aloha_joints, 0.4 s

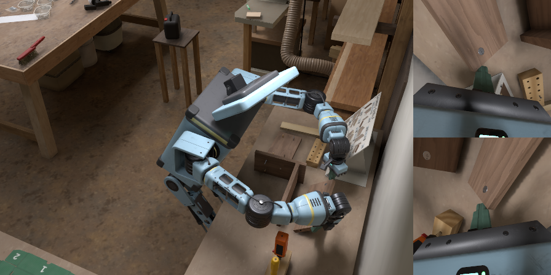R joints 113 25 -92 65 99 -100 90, 565 -193 870, -33 -2 -94, 72 65 -26, 0. L joints 110 24 -86 84 82 -91 110, 560 112 871, 0 1 -100, -77 64 1, 0. Torso joints 394. Base. Camera 671 -1236 2312, -36 64 -68, 89 45 -5
[1.919, 0.415, -1.502, 1.464, 1.439, -1.585, 1.925, 0.00, 1.970, 0.432, -1.601, 1.130, 1.732, -1.744, 1.575, 0.00, 0.394, 0.000, 0.000, 0.000]

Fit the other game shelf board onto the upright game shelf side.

[1.940, 0.528, -1.514, 1.826, 1.234, -1.532, 2.176, 0.00, 2.012, 0.622, -1.572, 1.568, 1.617, -1.606, 1.805, 0.00, 0.394, 0.000, 0.000, 0.000]
